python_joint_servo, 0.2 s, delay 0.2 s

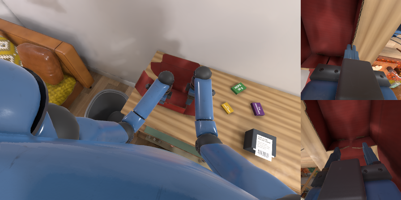R joints -17 23 82 1 -106 -71, 541 -73 83, -3 1 -100, 100 -3 -3, 68. L joints -19 12 93 1 -108 -74, 472 80 62, -4 0 -100, -100 5 4, 2. Torso joints 679. Base. Camera 86 21 825, 43 15 -89, 33 -94 0
right.servo_j([-0.292, 0.393, 1.428, 0.015, -1.847, -1.243])
right.gripper.move(0.068)
left.servo_j([-0.324, 0.205, 1.632, 0.015, -1.882, -1.296])
left.gripper.move(0.002)
torso.move(0.679)
base.move(0.000, 0.000, 0.000)

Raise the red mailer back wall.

right.servo_j([-0.305, 0.367, 1.432, 0.006, -1.804, -1.231])
right.gripper.move(0.067)
left.servo_j([-0.322, 0.208, 1.595, 0.017, -1.859, -1.285])
left.gripper.move(0.000)
torso.move(0.678)
